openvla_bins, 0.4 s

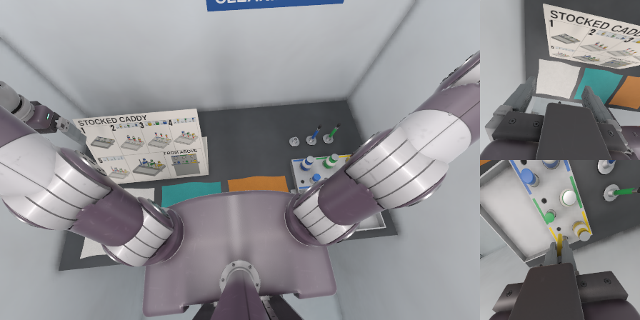R 448 5 733, -1 40 91, 17 -90 40, 11. L -500 -54 586, 0 41 91, 100 -9 4, 94. Base. Head -6 66. Camera 855, 0 -41 -91

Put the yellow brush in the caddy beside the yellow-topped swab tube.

134 151 167 128 128 128 0 128 128 128 128 128 128 255 128 128 128 128 128
